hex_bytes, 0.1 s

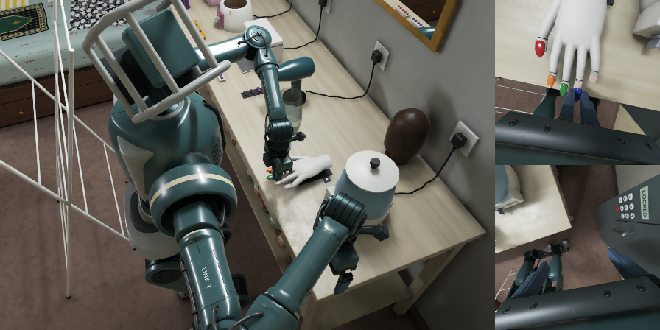R 166 816 379, 0 100 0, 27 0 -96, 110. L 84 1027 786, 0 100 0, 37 0 -93, 12. Base. Camera 1117, -1 78 63, 100 1 0

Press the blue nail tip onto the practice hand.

8008008008008008000007FF80285A80080080FFFF800800800
